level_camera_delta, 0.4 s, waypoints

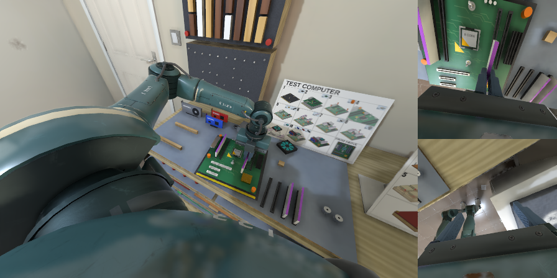R 503 329 -125, 0 100 0, 69 0 -72, 110. L 157 447 351, 0 100 -1, 88 0 -47, 6. Base. Head 46 44. Camera 545, 0 70 71, 100 0 0

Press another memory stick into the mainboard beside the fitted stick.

R500500500 L443492572500496500494 B500500500 E499500
